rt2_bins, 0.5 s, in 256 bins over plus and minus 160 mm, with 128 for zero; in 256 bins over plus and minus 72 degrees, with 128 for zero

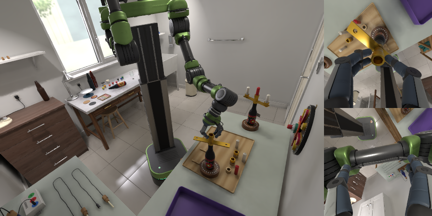R 275 -199 1628, 0 0 -100, 100 0 0, 126, tips 0 -75 146, 12 74 147, -12 74 147. L 672 137 1067, -2 5 -100, -10 -99 -4, 30, tips 0 24 145, 12 -22 146, -12 -23 146. Base. Camera 1209 -219 1662, -83 17 -53, 28 95 -13

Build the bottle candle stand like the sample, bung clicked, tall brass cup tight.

0 128 128 128 128 128 128 0 128 128 128 128 128 128 128 128 128 129 128 128 128 128 229 192 128 128 128 128 128 128 128 128 128 128 128 128
